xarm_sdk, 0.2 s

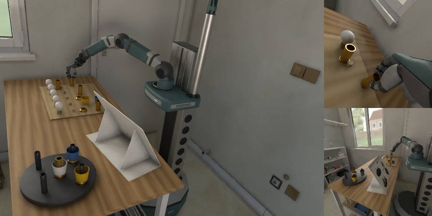R 481 -624 76, 0 -1 -100, 54 -84 1, 23, tips 15 26 124, 21 64 126, 4 62 125. Base. Camera 869 1206 796, -51 -74 -44, -85 50 14
arm.set_servo_cartesian([481.0, -624.4, 75.9, 179.6, -0.1, 32.8])
arm.set_gripper_position(199)
arm.move_thumb(15.0, 25.7, 124.5)
arm.move_index(20.8, 64.2, 125.6)
arm.move_middle(4.1, 62.1, 125.3)
base.move(0.0, 0.0, 0.0)

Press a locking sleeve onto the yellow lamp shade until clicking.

arm.set_servo_cartesian([481.2, -624.0, 76.4, 179.6, 0.1, 32.6])
arm.set_gripper_position(61)
arm.move_thumb(15.9, 39.3, 121.1)
arm.move_index(20.9, 54.7, 122.6)
arm.move_middle(4.1, 57.1, 123.3)
